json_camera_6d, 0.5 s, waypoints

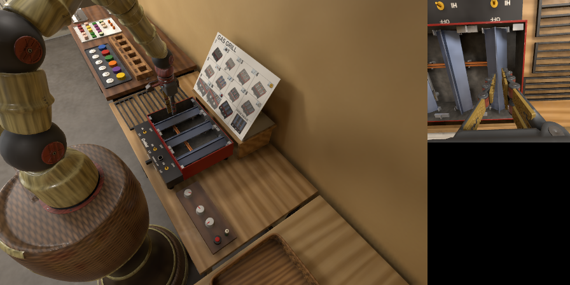R -197 -156 1146, 1 62 79, -54 -66 52, 14. Base. Camera 946, 0 -62 -78
{"arm": {"position": [-0.197, -0.156, 1.146], "rotation": [-0.842, 0.428, -0.329, -0.540, -0.658, 0.524], "gripper": 0.014}, "base": [0.000, 0.000, 0.000]}

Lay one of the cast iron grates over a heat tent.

{"arm": {"position": [-0.253, -0.227, 1.191], "rotation": [-0.488, 0.688, -0.537, -0.873, -0.380, 0.306], "gripper": 0.054}, "base": [0.000, 0.000, 0.000]}
